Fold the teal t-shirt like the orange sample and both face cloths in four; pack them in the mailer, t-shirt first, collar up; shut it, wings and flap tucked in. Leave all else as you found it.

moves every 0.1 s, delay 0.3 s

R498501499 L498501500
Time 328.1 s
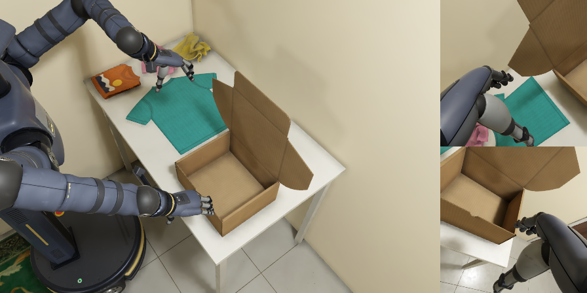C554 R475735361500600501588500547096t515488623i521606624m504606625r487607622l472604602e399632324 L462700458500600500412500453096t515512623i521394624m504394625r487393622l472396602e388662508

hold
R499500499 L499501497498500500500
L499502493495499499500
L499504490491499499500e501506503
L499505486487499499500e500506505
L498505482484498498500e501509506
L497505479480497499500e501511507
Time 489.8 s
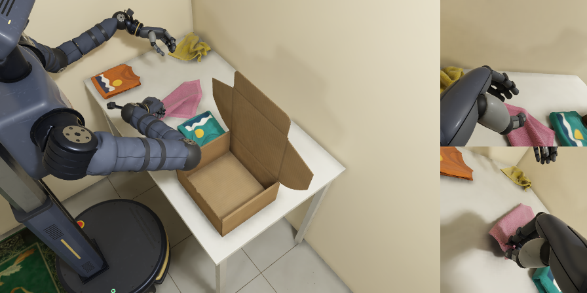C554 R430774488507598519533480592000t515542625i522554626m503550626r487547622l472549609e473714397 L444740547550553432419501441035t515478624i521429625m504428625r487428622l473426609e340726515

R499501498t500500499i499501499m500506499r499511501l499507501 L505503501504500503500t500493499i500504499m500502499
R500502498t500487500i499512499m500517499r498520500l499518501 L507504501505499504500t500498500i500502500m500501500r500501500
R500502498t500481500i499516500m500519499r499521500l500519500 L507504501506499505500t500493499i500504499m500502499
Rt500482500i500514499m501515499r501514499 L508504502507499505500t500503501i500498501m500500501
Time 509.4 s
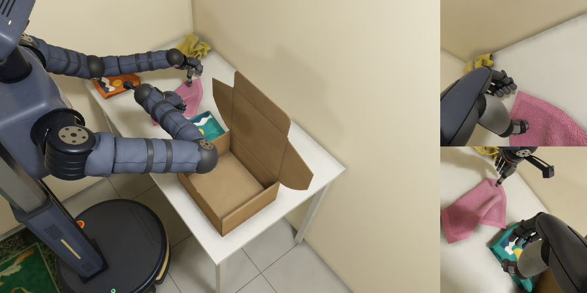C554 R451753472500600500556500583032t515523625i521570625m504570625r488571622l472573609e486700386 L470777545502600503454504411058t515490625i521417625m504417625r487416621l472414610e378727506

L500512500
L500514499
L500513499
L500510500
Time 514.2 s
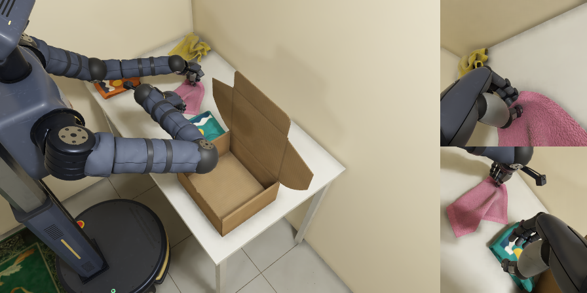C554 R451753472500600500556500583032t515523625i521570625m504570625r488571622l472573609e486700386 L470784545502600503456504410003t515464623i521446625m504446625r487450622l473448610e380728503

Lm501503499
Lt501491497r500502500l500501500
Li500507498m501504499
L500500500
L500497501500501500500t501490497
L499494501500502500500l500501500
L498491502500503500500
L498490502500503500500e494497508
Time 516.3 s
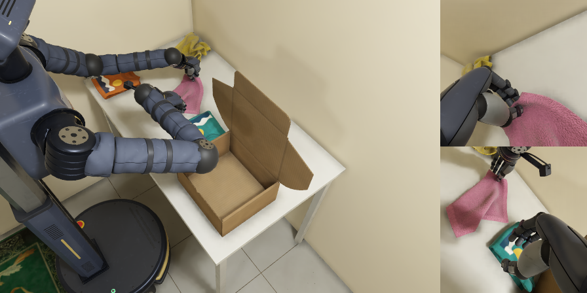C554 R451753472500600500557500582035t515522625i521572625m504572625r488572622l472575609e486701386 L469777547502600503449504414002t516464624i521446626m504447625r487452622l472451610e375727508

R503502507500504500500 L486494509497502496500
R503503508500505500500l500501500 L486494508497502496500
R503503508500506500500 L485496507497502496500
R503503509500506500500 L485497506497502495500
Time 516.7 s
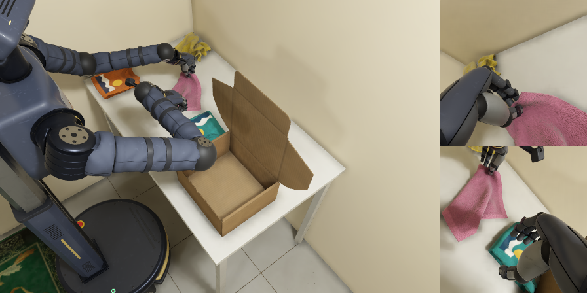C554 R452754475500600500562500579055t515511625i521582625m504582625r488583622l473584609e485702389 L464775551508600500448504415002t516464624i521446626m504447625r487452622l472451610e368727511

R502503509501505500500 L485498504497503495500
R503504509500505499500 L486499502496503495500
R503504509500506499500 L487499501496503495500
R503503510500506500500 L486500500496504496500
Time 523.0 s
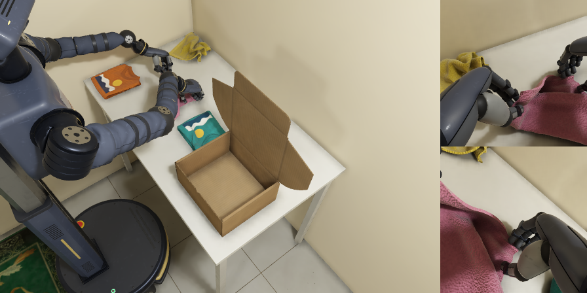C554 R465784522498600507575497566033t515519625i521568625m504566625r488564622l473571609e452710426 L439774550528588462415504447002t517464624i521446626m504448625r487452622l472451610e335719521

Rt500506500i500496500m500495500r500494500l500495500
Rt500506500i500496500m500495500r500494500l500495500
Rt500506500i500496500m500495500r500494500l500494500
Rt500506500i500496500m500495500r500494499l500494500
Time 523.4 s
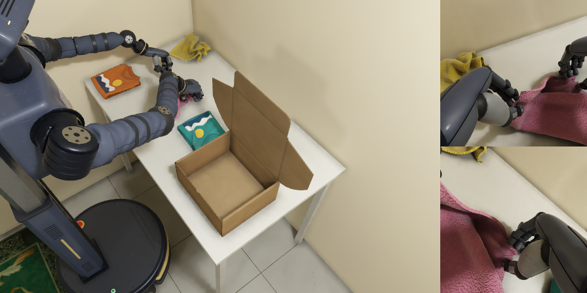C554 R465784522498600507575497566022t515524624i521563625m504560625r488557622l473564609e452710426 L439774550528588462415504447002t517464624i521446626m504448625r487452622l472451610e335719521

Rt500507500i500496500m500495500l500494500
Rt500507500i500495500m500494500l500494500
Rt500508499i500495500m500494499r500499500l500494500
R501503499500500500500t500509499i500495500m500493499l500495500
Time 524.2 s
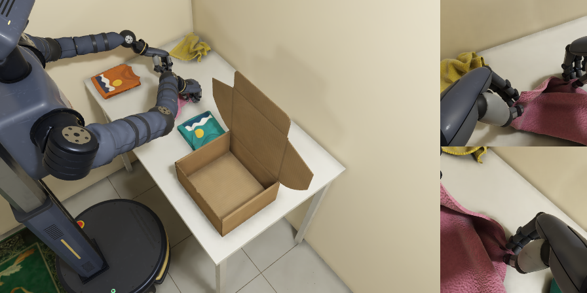C554 R465784522498600508575496567005t516532626i521553626m503550626r488547621l472550610e452710425 L439774550528588462415504447002t517464624i521446626m504448625r487452622l472451610e335719521

Rt500517495i500494497
Rt500518495m500494498
Ri499495498
R500503498t500519495i499495498
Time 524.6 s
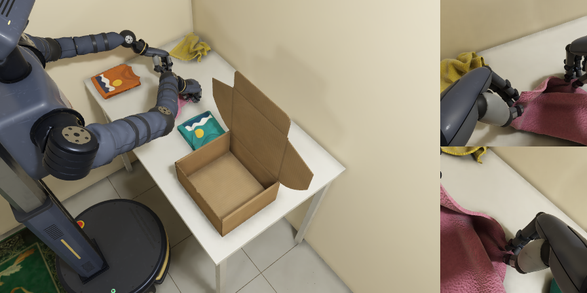C554 R466784522498600508575496566003t516532626i521550625m504550626r488547621l472549610e452710425 L439774550528588462415504447002t517464624i521446626m504448625r487452622l472451610e335719521

Ri499494498
Rm501494497
R500503498
R500504498
R500504498
hold
R499504498
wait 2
R499504497
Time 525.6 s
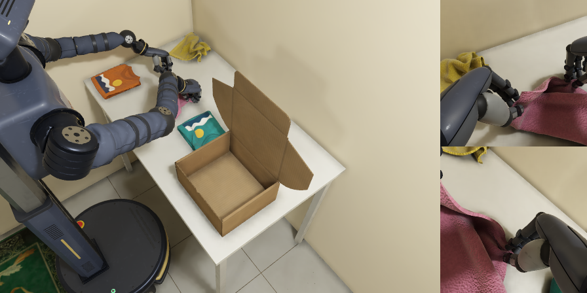C554 R465784522498600508575496567002t516533626i521551626m503550627r488547621l472549610e452710425 L439774550528588462415504447002t517464624i521446626m504448625r487452622l472451610e335719521

hold
hold
hold
R499504498
hold
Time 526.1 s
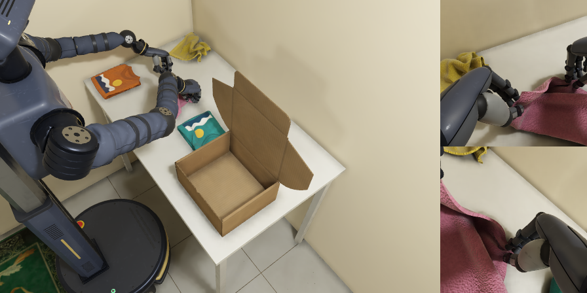C554 R465784522498600508575496567002t516533626i521551626m503550627r488547621l472549610e452710425 L439774550528588462415504447002t517464624i521446626m504448625r487452622l472451610e335719521

hold
R499504497
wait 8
R501498497 L501496500501500501500
R501493496500500500500 L502491500502500501500
R502488496501499500500e514494494 L502488500503501501500
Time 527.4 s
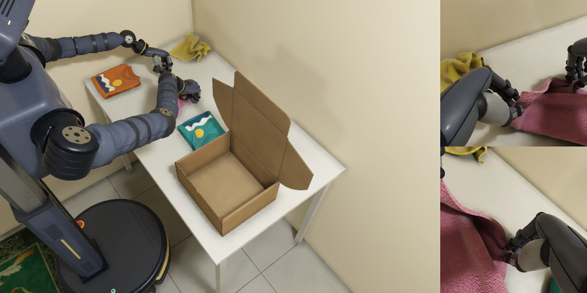C554 R465784521498600508575496567002t516533626i521551626m503550627r488547621l472549610e453711424 L439774550528588462415504447002t517464624i521446626m504448625r487452622l472451610e335719521

R502483496 L502486499504501501500
R502481495 L503485499504500501500
R502481496500499500500 L503484499504500502500
R503479496501498500500 L503482499504501502500
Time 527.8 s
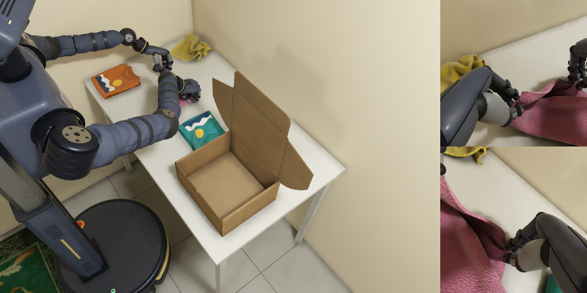C554 R465782521498600508574496567003t516533626i521551626m503550627r488547621l472549610e456710423 L439772551527589464415504447002t517464624i521446626m504448625r487452622l472451610e334717522

R503479495 L502481499504501501500
R503477495501499500500 L503481499503501500500
R502476495501499500500 L502480499503500500500
R503476494501499500500e515490492 L502480499503500500500
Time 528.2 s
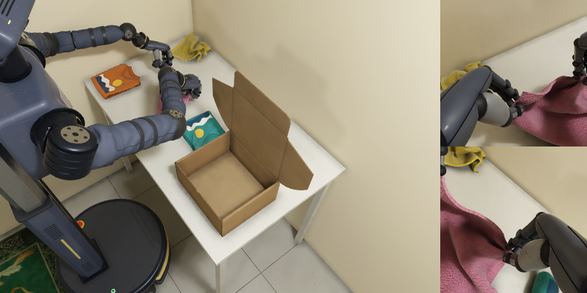C554 R466773519498600509573495568003t516533626i521551626m503550627r488547621l472549610e463707419 L440764551524592470414506449002t517464624i521446626m504448625r487452622l472451610e333714524

R503475495502500500500e514489492 L503479499503501500500
R503475495502500500500e513490492 L503478499503501500500
R504475495502500500500e511491493 L503478499503501499500
R503475494502500500500e511491492 L502479498503500499500
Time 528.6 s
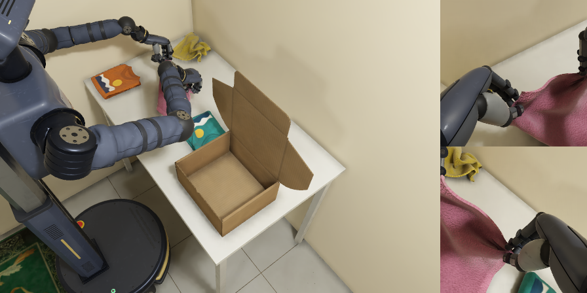C554 R467764517498599511572494569003t516533626i521551626m503550627r488547621l472549610e469704416 L441757550524593474414508449002t517464624i521446626m504448625r487452622l472451610e333712526

R504474494503500499500e511491491 L502478499503500500500
R504474494503500499500e510491492 L502479498503501500500
R504475495e510489492 L502479498503501500500
R504476495502499500500 L502479499503500500500
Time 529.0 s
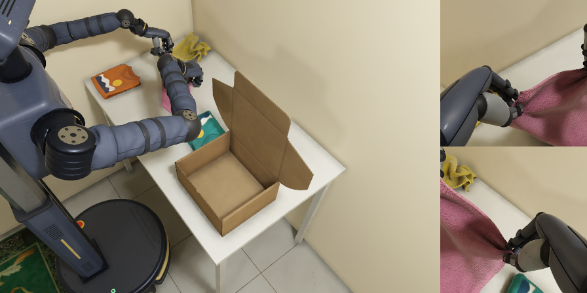C554 R469751514498599514572491569003t516533626i521551626m503550627r488547621l472549610e474699412 L442746550524595478414511451002t517464624i521446626m504448625r487452622l472451610e332709528

R503477495502499500500 L502480499503500500500
R504477495502500499500 L502481499503501499500
R504478495502500499500 L502481499503501499500
R503479496502500500500 L501482499503500500500
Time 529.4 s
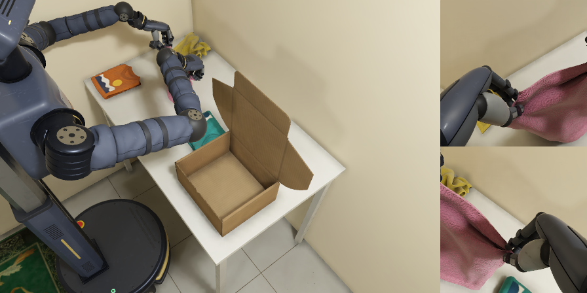C554 R470741512499598518572488569002t516533626i521552626m503550627r488547621l472549610e478695409 L443737549524595482413513452002t517464624i521446626m504448625r487452622l472451610e333706529

R504480496502500500500 L501483500502500500500
R504482496 L501485500502501500500r500501500
R503484496501500500500e506490495 L500486500502500500500
R503486497 L500487500502500500500
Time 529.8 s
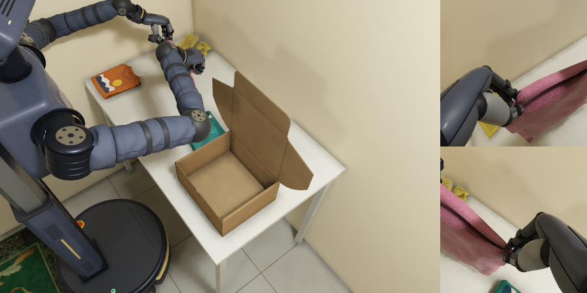C554 R471731511500598522571485569002t516533626i521552626m503550627r488547621l472549610e481692406 L444729549525596486413516453002t517464624i521446626m504448625r487452622l472451610e334704531

R503488497501500499500 L500490500502500500500
R503493497 L500494500
Li499508497
hold
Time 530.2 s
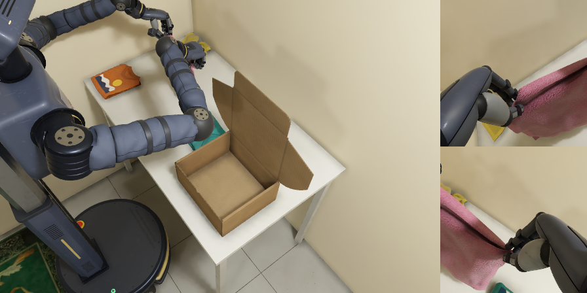C554 R472724510500597524571484568002t516534626i521552626m503550627r488547621l472549610e483688405 L445724548525596489413517454002t518463624i521446626m504448625r487453622l472451610e335702532

hold
hold
hold
hold
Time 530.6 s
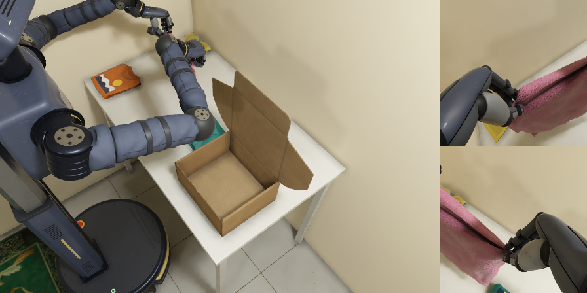C554 R473721509500597524571482568002t516534626i521552626m503550627r488547621l472549610e484688404 L445721548525596490413518454001t518463624i521446626m504448625r487453622l472451610e335702532

hold
hold
hold
hold
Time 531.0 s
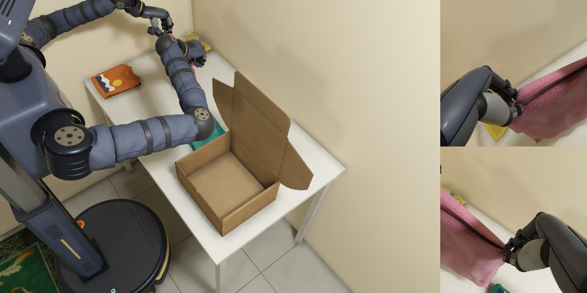C554 R473721509500597524571482568002t516534626i521552626m503550627r488547621l472549610e484688404 L445721548525596490413518454001t518463624i521446626m504448625r487453622l472451610e335702532

hold
hold
hold
hold
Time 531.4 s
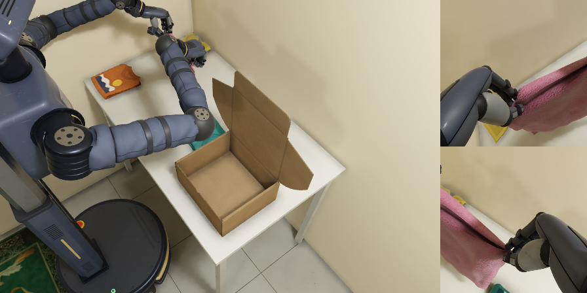C554 R473721509500597524571483568002t516534626i521552626m503550627r488547621l472549610e484688404 L445721548525596490413518454001t518463624i521446626m504448625r487453622l472451610e335702532

hold
hold
hold
hold
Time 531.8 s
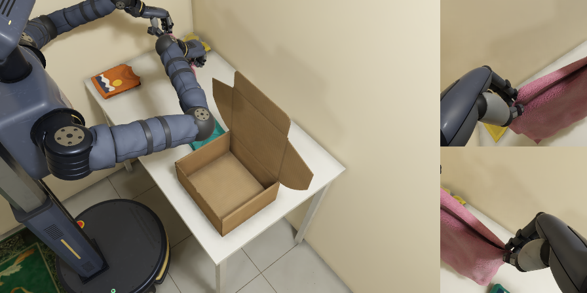C554 R473721509500597524571483568002t516534626i521552626m503550627r488547621l472549610e484688404 L445721548525596490413518454001t518463624i521446626m504448625r487453622l472451610e335702532

hold
hold
hold
hold
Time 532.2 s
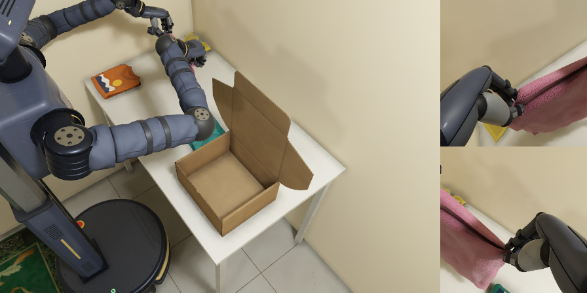C554 R473721509500597524571483568002t516534626i521552626m503550627r488547621l472549610e484688404 L445721548525596490413518454001t518463624i521446626m504448625r487453622l472451610e335702532

hold
hold
hold
hold
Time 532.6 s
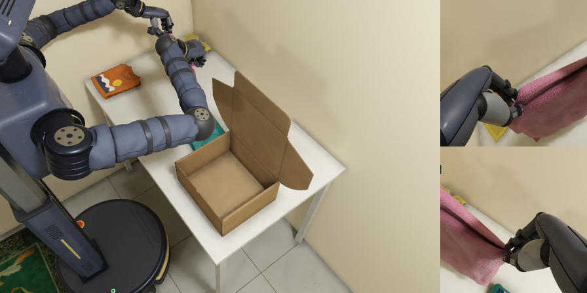C554 R473721509500597524571483568002t516534626i521552626m503550627r488547621l472549610e484688404 L445721548525596490413518454001t518463624i521446626m504448625r487453622l472451610e335702532

hold
hold
hold
hold
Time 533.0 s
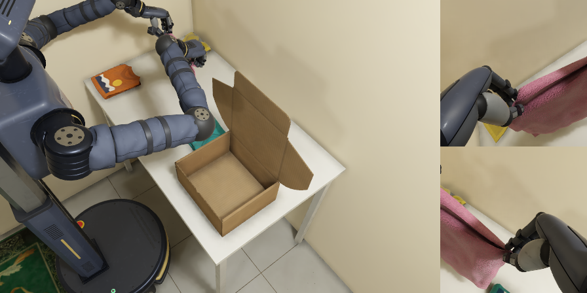C554 R473721509500597524571483568002t516534626i521552626m503550627r488547621l472549610e484688404 L445721548525596490413518454001t518463624i521446626m504448625r487453622l472451610e335702532

hold
Le501503499
Le506514494
Le511525488
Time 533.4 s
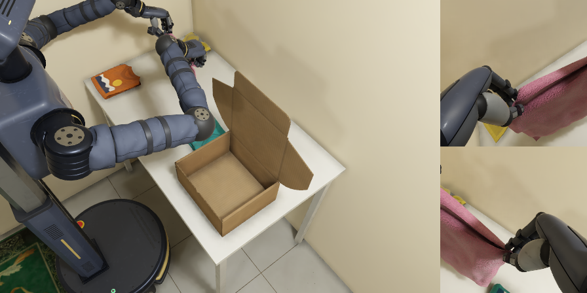C554 R473721509500597524571483568002t516534626i521552626m503550627r488547621l472549610e484688404 L445721548525596490413518454001t518463624i521446626m504448625r487453622l472451610e335702532

Le515529485
Le517529483
Le520528482
Le522527480
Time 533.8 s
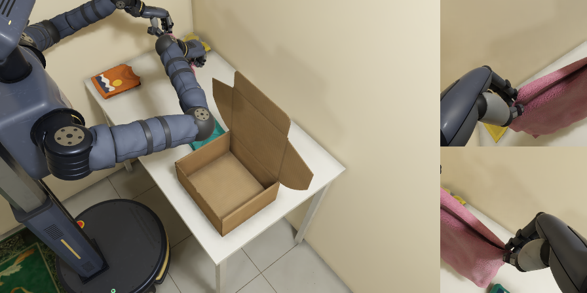C554 R473721509500597524571483568002t516534626i521552626m503550627r488547621l472549610e484688404 L445721548526596490413518454001t518463624i521446626m504448625r487453622l472451610e338708529

Le524525479
Le518517485
hold
hold
